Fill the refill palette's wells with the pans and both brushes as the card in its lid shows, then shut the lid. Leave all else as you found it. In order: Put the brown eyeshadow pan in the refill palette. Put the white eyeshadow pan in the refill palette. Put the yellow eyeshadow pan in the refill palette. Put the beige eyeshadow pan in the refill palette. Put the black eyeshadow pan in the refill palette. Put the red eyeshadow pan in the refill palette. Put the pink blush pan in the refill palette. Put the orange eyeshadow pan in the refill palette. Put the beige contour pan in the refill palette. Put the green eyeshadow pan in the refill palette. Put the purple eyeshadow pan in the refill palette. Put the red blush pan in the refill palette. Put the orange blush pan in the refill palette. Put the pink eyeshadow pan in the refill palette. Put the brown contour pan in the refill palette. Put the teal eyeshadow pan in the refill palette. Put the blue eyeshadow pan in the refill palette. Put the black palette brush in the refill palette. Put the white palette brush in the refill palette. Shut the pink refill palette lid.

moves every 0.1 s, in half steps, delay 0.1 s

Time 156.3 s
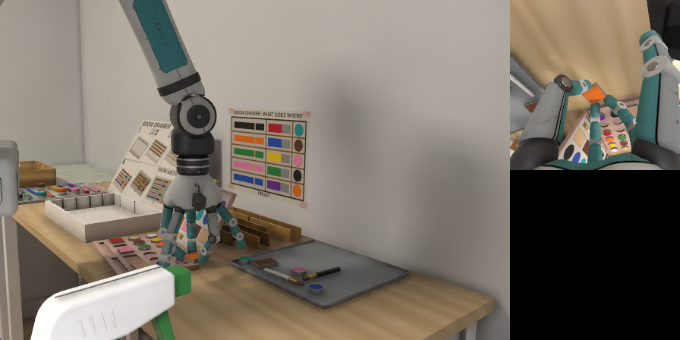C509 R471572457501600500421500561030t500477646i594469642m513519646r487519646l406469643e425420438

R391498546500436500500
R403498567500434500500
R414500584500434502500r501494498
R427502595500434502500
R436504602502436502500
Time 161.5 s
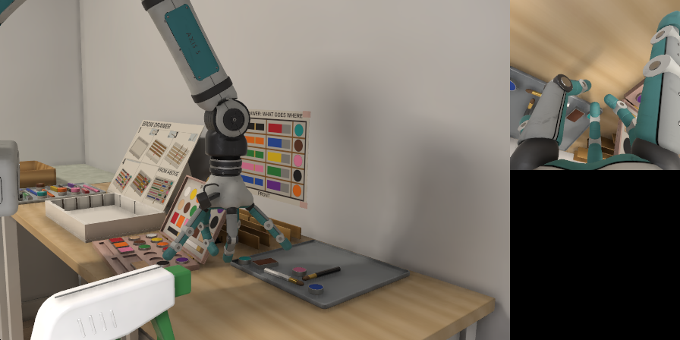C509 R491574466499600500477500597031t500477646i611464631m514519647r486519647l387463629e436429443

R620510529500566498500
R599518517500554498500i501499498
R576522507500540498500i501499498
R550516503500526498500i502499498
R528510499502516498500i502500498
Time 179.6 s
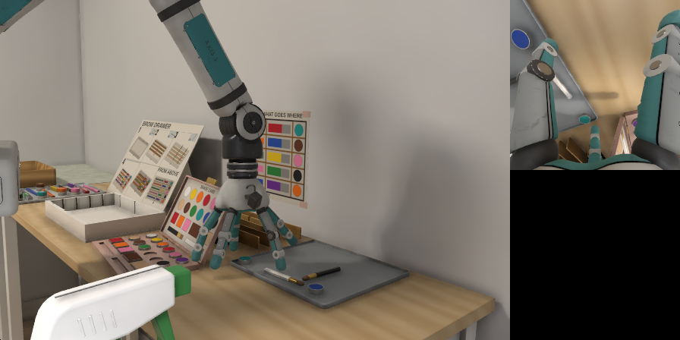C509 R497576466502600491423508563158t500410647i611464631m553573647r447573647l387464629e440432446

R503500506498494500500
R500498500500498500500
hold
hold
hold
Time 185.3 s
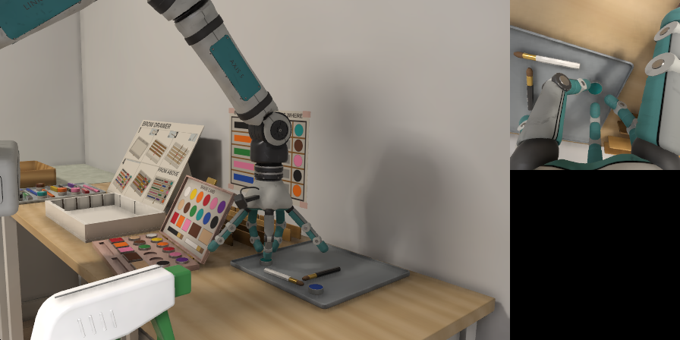C509 R509580487500600500498500600033t500475646i613463629m514520646r486520646l387463629e447443454

R498520496i499501500r501499500l501501501
R498510496t500504499i497501503m498497499r502497499l505502505
R498506498t500502500i500501500m499498500r501498500l500500501
Rt500504500i502499498m498497500r502497500
Rt500503501i503499497m498497501r502497501
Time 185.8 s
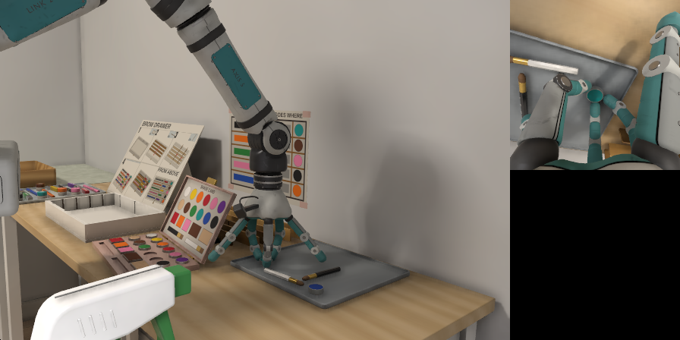C509 R508584487500600500498500600028t500478646i610464632m513518646r487518646l389464631e448446455

Rt500500501m500501500r500501500
Rt500502499i501500499m498498499r501498499l501500500
R500498498t500504497i497501502m498497497r502497497l504501503
R500486498i495502504l506502505
R499472494500502500500t500505498i495502504m497496498r503496498l505502504
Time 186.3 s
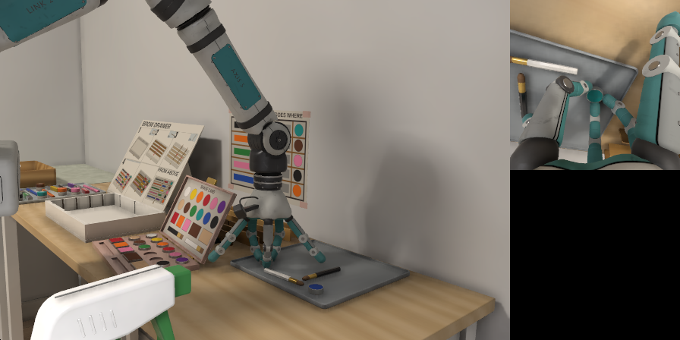C509 R509584487500600500498500600025t500479646i609465632m512517646r487517646l391464633e448446455

R498470476500514500500i497501502l502501502
R496474453500528500500
R488472433500544500500i501499499l499500499
R472472419500556500500
R451478421500562500500
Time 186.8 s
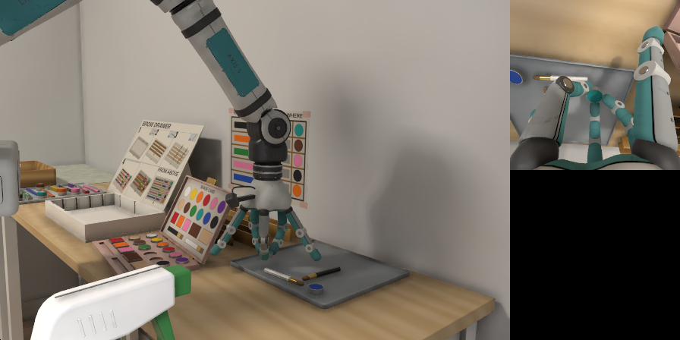C509 R507577478500600500519500598024t500480646i599468641m512516646r488516646l398467638e445439449

R432484429500564500500
R417490446500564500500
R407496467500564500500
R403498489500564502500
R401498509500564502500
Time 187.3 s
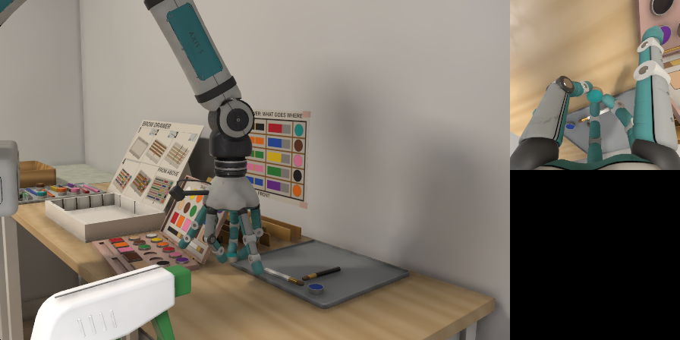C509 R488574462501600500572499569024t500480646i599468641m512516646r488516646l402468641e434427440

R403498529500564502500
R407500545500564502500
R416502560500564500500
R423504571500564500500
R432510578502564502500
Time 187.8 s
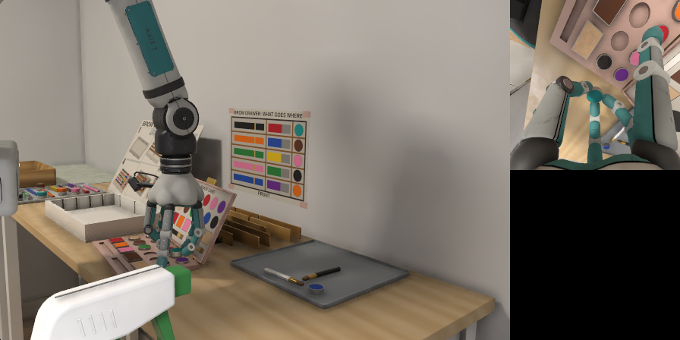C509 R462574471501600500599499515024t500480646i599467641m512516646r488516646l402468641e423421446

R440516581502562502500
R453518572502552500500
R466518557502540500500
R480514540502528502500
R488508523502516502500m498497499
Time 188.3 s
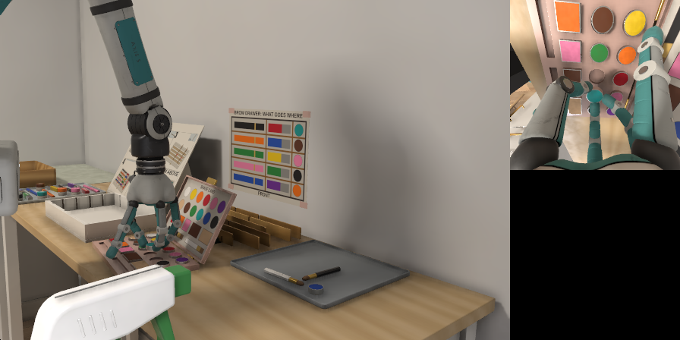C509 R448578491501600499593499463024t500480646i599467641m512516646r488516646l402468641e418424458

R493502511502506500500
hold
hold
hold
hold
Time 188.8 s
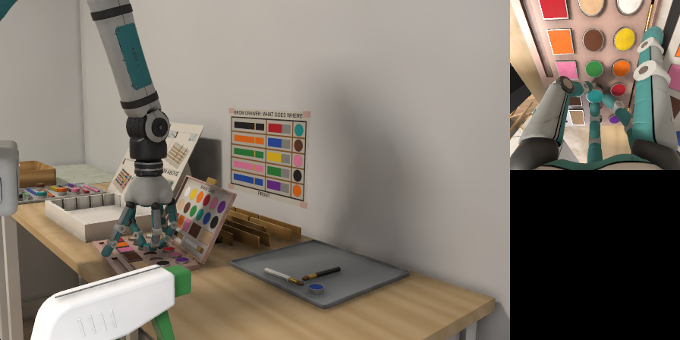C509 R446580495500600500590500456024t500480646i599467641m512516646r488516646l402468641e418425461

hold
hold
R500506498
R500512498t500504498i502500498m499498499r502498499l497499498
R500510498500502500500t500501500i501500499m499499500r501499500l499500499
R500506498t500499500i501500500m500501500r500501500l499500500
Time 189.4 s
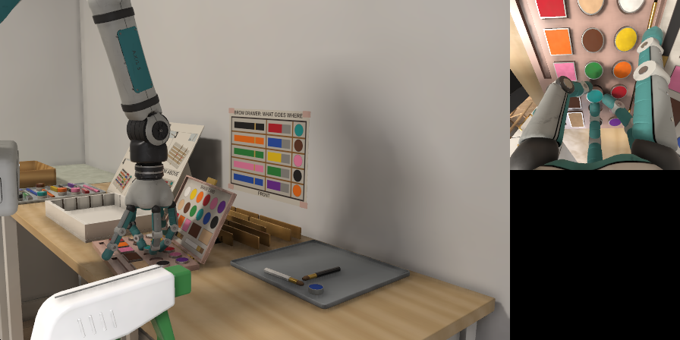C509 R446582495500600500590500456025t500480646i598468641m512516646r488516646l402468641e419426462

hold
Rt500499500m501501500r499501500
Rt500499500
Rt500497500m502503500r498502500
R498496498t500498500m503503500
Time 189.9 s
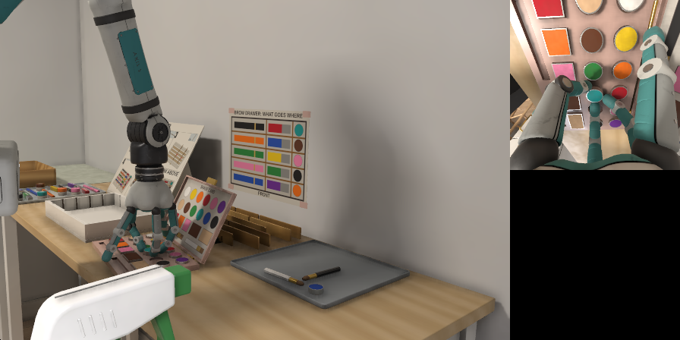C509 R446582495500600500590500456028t500478646i599468641m512517647r487518646l401468641e419427462

R498494498r499501500
Ri504499497l497499498
Rt500499500i507498495l493498495
Ri509497493r500501500l491497493
hold
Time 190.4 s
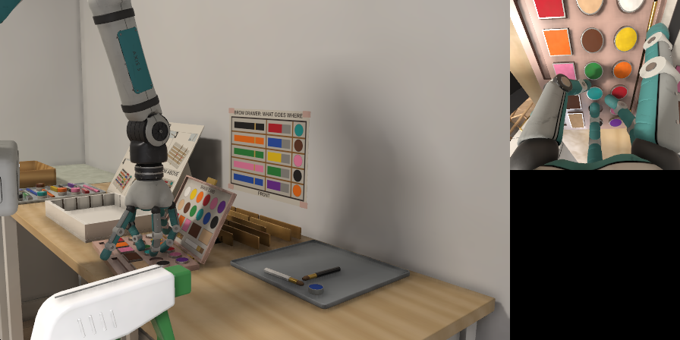C509 R446582495500600500590500456033t500476646i603466637m515520646r486519646l397467638e419427462

R500496498
R500486496l498499498
R503476494500496500500i503499497l497499498
R516474477500484500500i504499496l496498497
R532478455500470500500l496499497
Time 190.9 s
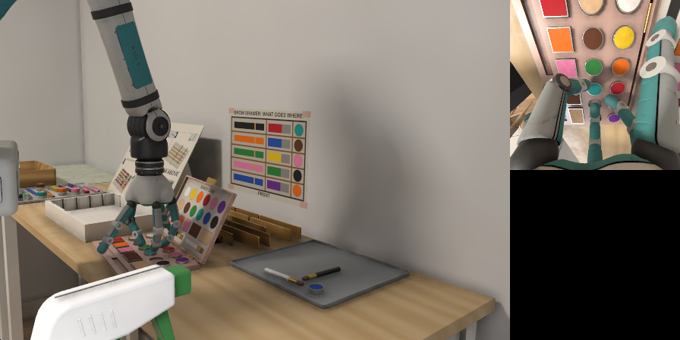C509 R447579494500600500591500458034t500475646i607465634m515520646r486520646l391465632e418425460

R555480431500454500500i507498494l498499497
R573480412500442500500
R581484405500442500500l498499498
R587492406500448498500i503499497l498499498
R593496410498458498500
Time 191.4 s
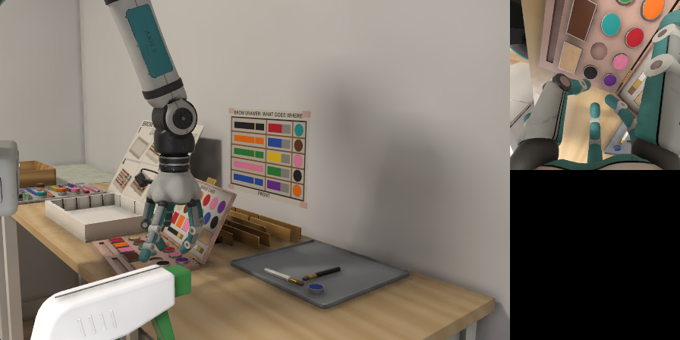C509 R465574473499600501600500504034t500475646i612464630m515520646r486520646l390464632e423422447

R596498417498470500500l498499498
R604500425498484500500i502499498
R613500436498496498500l499500499
R619500455498510498500
R623502472498522498500i501500499
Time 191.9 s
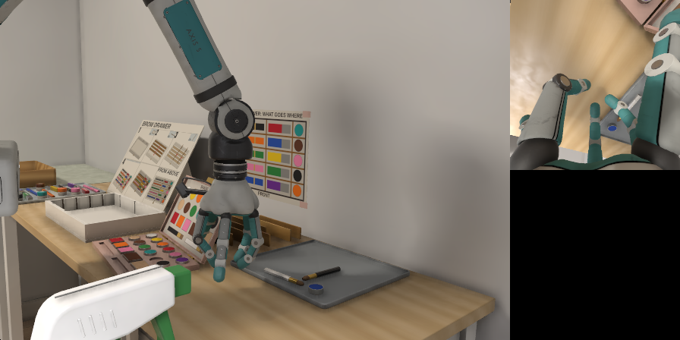C509 R494574453499600501598500522034t500475646i613463629m515520646r486520646l387463629e436427437

R624508486498530498500
R617514497500536498500
R596518503500534498500
R574518503500528498500
R550514503500520498500
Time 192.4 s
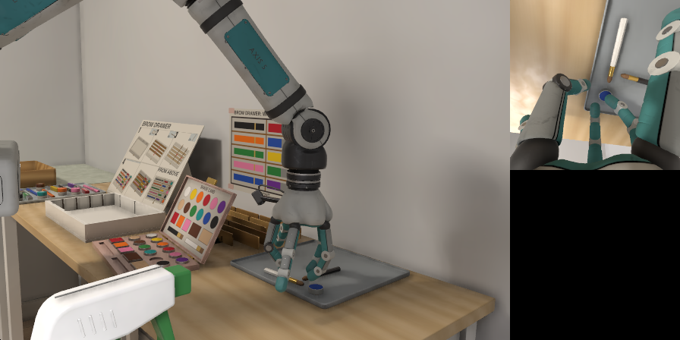C509 R524578451499600500600501493034t500475646i613464629m515520646r486520646l387463629e452442435

R530508501500512498500
R512504499500506498500
hold
R498498500
R498498500500500500500
R498498500
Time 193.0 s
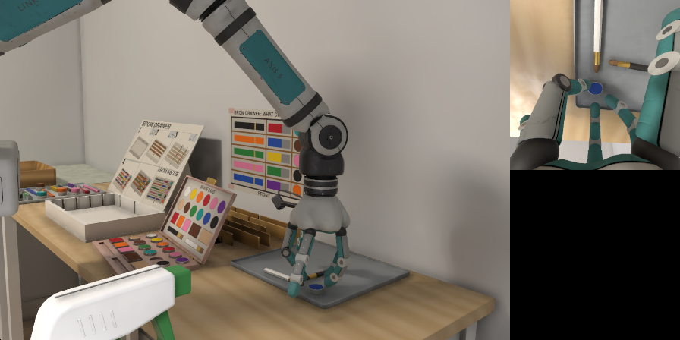C509 R530580451500600500599500485034t500475646i613464629m515520646r486520646l387463629e457448435

hold
hold
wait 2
R498512500
R498522502t500501500m499499500r500499500
R498520500t500503499i499500501m498498499r501498499l501500501
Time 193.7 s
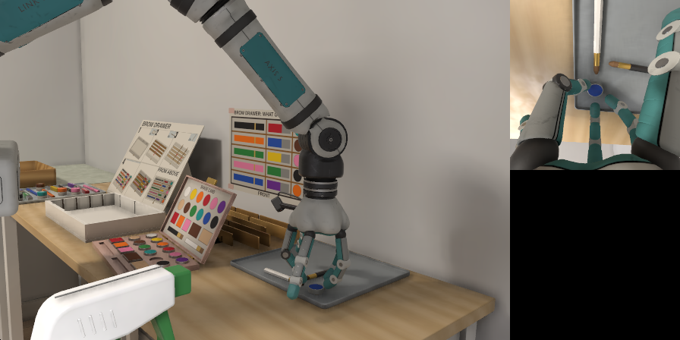C509 R530581451500600500599500485034t500475646i613464629m515520646r486520646l387463629e457448436

R500512500t500501500i500499500m499499500r500499500l499500500
R500506498t500504500i500499500m498497500r502497500
R498502498t500504501i500500499m498497501r502497501
Rm497497500r503497500
Rt500501499i500501500m499499499r501499499
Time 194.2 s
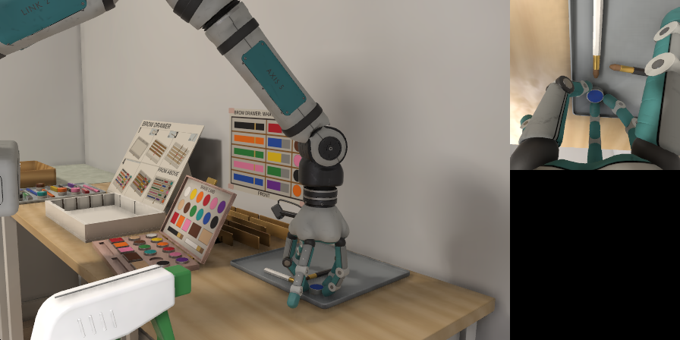C509 R530584451500600500599500485027t500480647i612463630m513518647r487517647l388464630e458451436

Rt500504497i499501501m497497497r502497497l502500501
R500498500i497501502l505501504
R500484500t500505497i496501504m497496498r503496498l507502506
R494472497500498500500t500505498i496501503r503497499l505502504
R473468493500488500500i498501502
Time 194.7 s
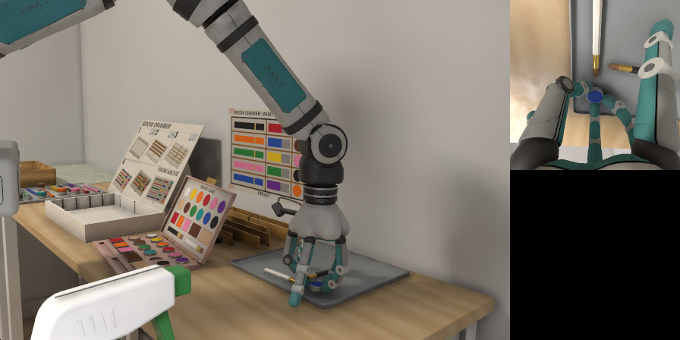C509 R530582451500600500599500485025t500480646i605466636m512517646r487517646l396466637e458450436

R444470493500478500500i498501502l501500501
R412468498500462500500i496501503
R385470507500448500500i498500501
R375478522500444500500
R374488536500444502500
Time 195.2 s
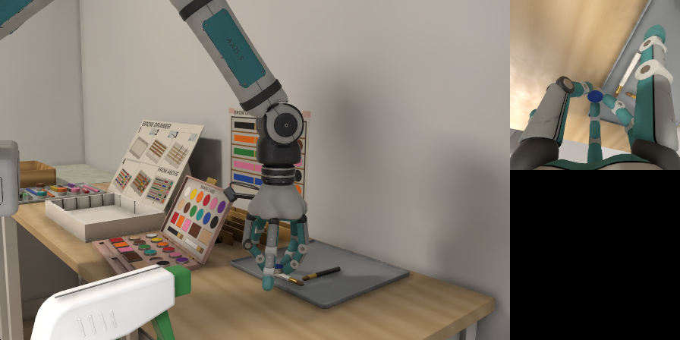C509 R508574452501600500598499519025t500481646i600468640m512517646r488517646l398467639e446435435

R377496547500442502500
R382498555500446502500
R385500563500468502500
R389502568
R393508570
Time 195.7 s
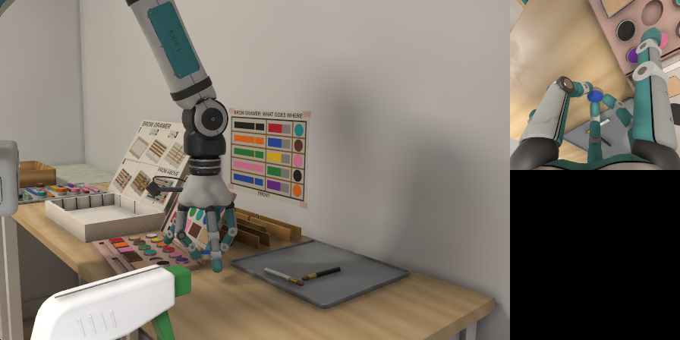C509 R475574468500600499582500557025t500481646i597468642m512517646r488517646l398466638e430424443

R401516571
R420520563502504500500
R439520548
R459516530
R476510518502502502500
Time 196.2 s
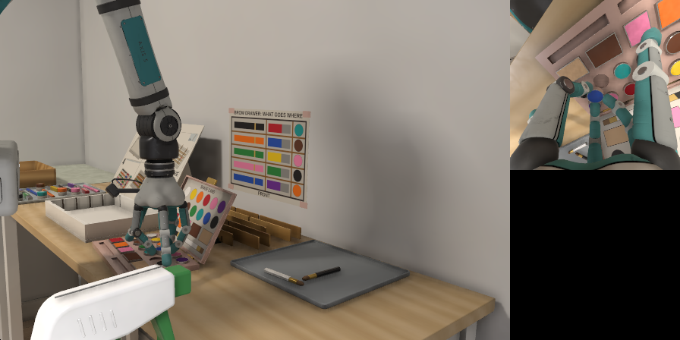C509 R453579484501600499583500556025t500481646i597468642m512517646r488517646l398466638e421424454

R489504507
hold
hold
hold
hold
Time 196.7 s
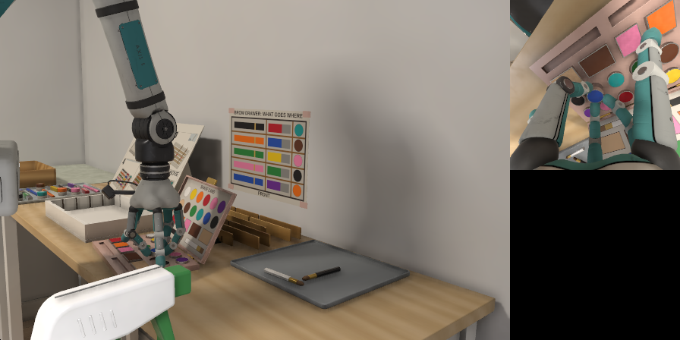C509 R451580486500600500583500556025t500481646i597468642m512517646r488517646l398466638e421424456

hold
R498504500
R498510500t500503499i504499498m498497499r502497499
R500512498t500501500i501500499m499499500r501499500
R500508496t500499500i499500500m500501500r500501500
Rm500501500
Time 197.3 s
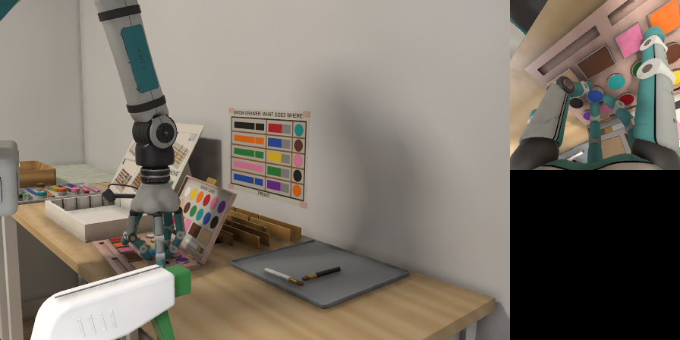C509 R451582486500600500583500556026t500480646i599468641m513517647r488517647l398466638e422426457

R498500498i497501502m501501500r499501500
Rt500499500i499500501m501501500r499501500
R498498498t500497500m502502500r498502500
R498496498m502503500r498503500
R498494498i504499498m501502500r499502500l498499498
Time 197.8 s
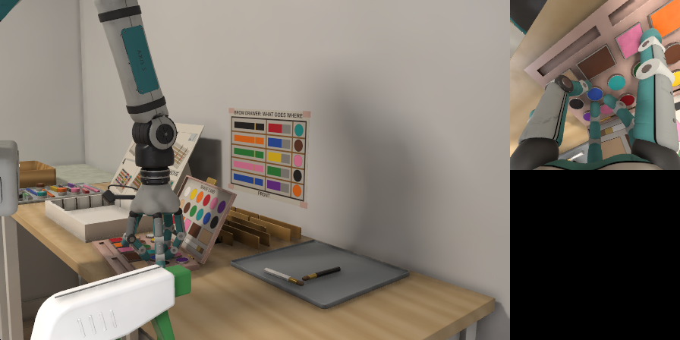C509 R451582486500600500583500556030t500478646i596468642m514519646r486519646l398466638e422426458

Rt500499500i510497493l494498495
R500496498t500499500i509498494l493498494
Ri511497491l492498493
Rl494498495
R498496498
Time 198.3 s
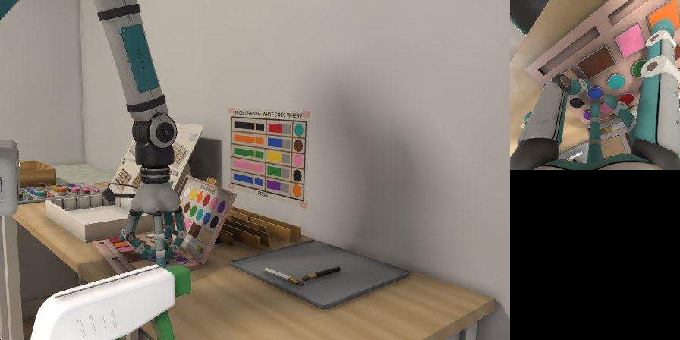C509 R451582486500600500583500556033t500476646i605466636m514520646r486520646l392465633e422426457

R498486498i504499496
R501474494500502500500i503499497l499500499
R512470477500512500500
R526470456500526500500
R543470432500540500500
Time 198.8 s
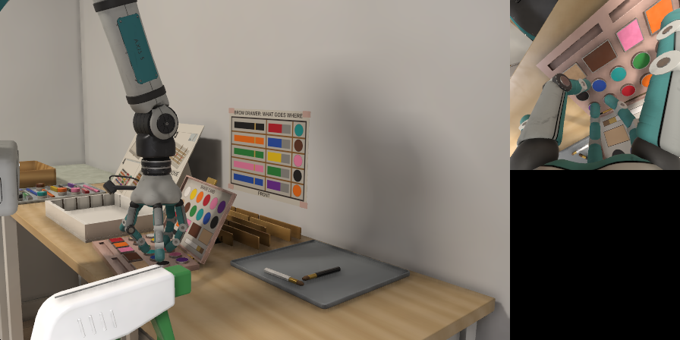C509 R452577484500600500585500552033t500475646i612464630m514520646r486520646l388463630e420423454

R556472413500552500500
R569480404500554500500
R577488407500548500500
R585496414498540500500
R590500424498530498500
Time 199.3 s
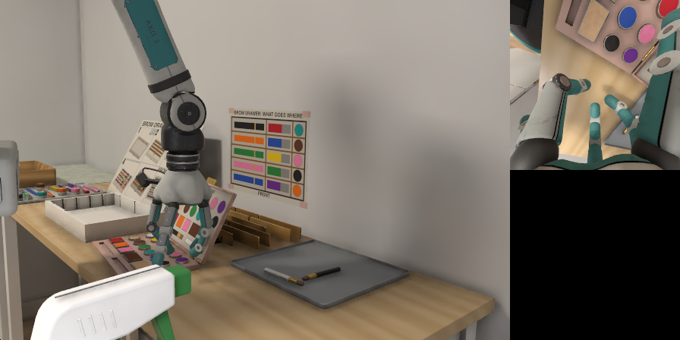C509 R471571460499600501600501507033t500475646i613464629m514520646r486520646l387463629e424420439

R592500444498520498500
R591498469498510500500
R587498498498502500500
R582498526498496498500
R573494555500490498500
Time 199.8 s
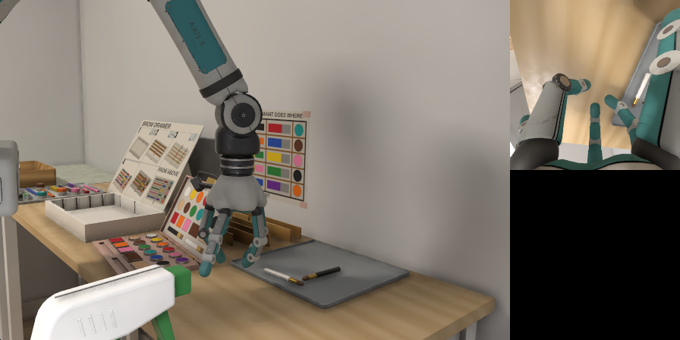C509 R496571451499600500600501494033t500475646i613464629m514520646r486520646l387463629e436426434

R563488572500486498500
R547488573500484498500
R532490563500484500500
R520494544500486500500
R509496527502490498500
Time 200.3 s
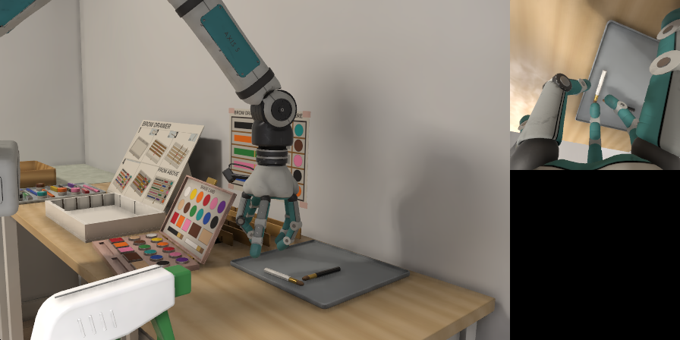C509 R510569469500600499600501508033t500475646i613464629m514520646r486520646l387463629e443434442

R503496510
R500496502500498500500
hold
hold
Rt500499500
Rt500490503m506508503r494508503
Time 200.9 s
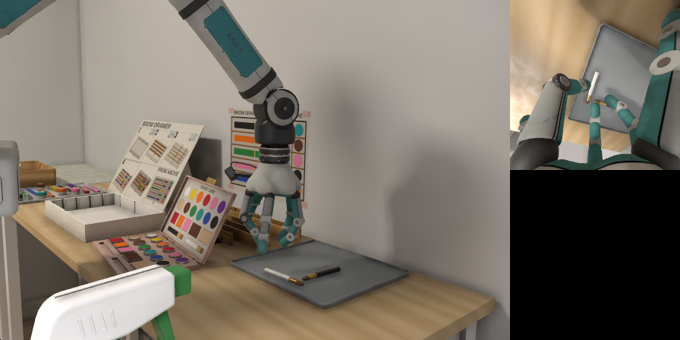C509 R511569472500600500599500512033t500475646i613464629m514520646r486520646l387463629e443435444

Rt500471506m518524506r482525506
Rt500449504m529540504r470540504
Rt500448498m531542498r469542498
Rt500464495m524533494r476533494
Rt500479494
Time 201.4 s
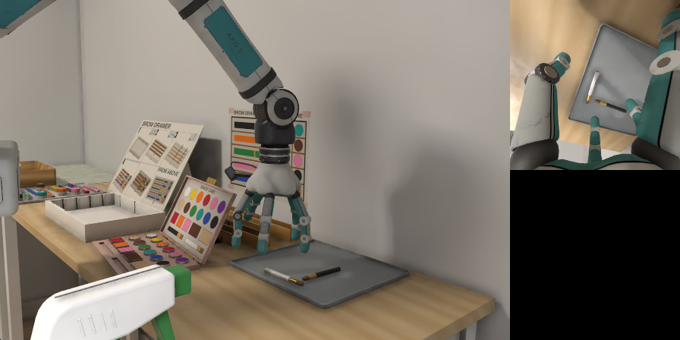C509 R511569472500600500599500511134t500423650i613464629m543560651r456560651l387463629e443435444

hold
hold
R504502496500508500500t500504501m500499500r500499500
R509506495500516500500t500515500m497496500r503496500
R511506495502518500500t500515500m495493500r505493500
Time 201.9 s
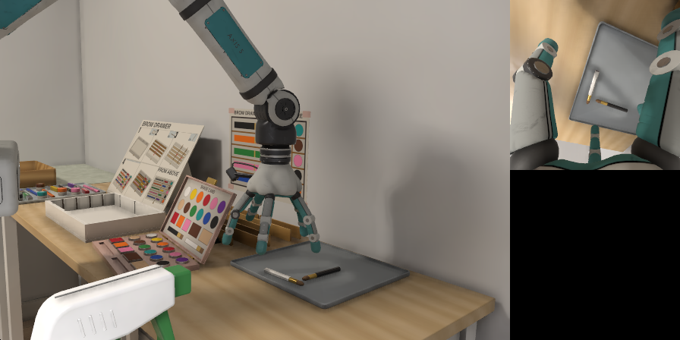C509 R511569471500600500600500507158t500411647i613464629m552572647r448572647l387463629e443435444

R511506495502518500500m494492500r506492500
R513508495500522500500t500506500m494491500r506492500
R515510495500526498500t500504500m494491500r506491500
R517510494500528498500t500504500m493491500r506491500
R517512494500528500500t500505500m493491500r506491500
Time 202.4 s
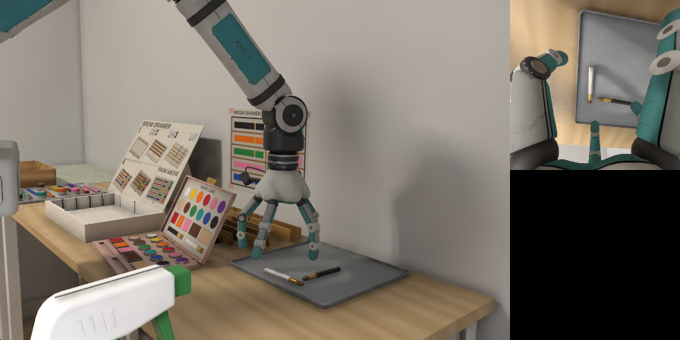C509 R515572471500600500599500486130t500427647i613464629m543559647r457559647l387463629e446438444

R517512494500528500500t500506500m493491500r507491500
R517510494500530500500t500507500m493491500r507491500
R516510496500530500500t500507500m493491500r507491500
R516510496500528500500t500507500m493491500r507491500
R517510494500528500500t500508500m493490500r507491500
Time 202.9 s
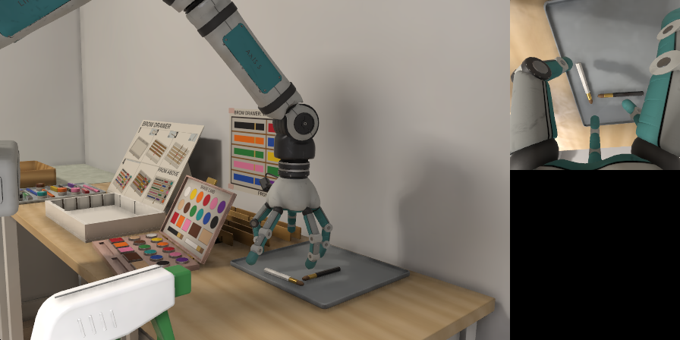C509 R520576470500600500591500458102t500436647i613464629m533546647r466546647l387463629e450443444

R517508494500528498500t500508500m493490499r507491500
R519504494500530498500t500508500m493490495r507490496
R517504494500530500500t500509500m493490491r507490492
R517504494500528500500t500510500m493491488r507490489
R516504496500526500500t500511497m494491490r506492489
